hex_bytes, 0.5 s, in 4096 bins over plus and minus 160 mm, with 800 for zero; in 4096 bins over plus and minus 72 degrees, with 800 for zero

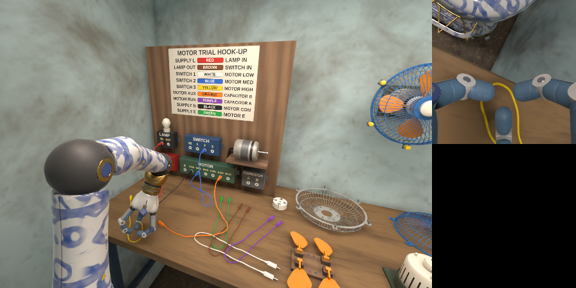R -266 503 517, -35 89 -29, -90 -23 37, 22, tips 0 -19 133, 16 9 132, -17 9 132. Base. Camera 547, 1 33 94, 100 -2 0

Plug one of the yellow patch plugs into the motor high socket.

82A8F76277A47DB8D0D7F800800800800800800800800800800800800
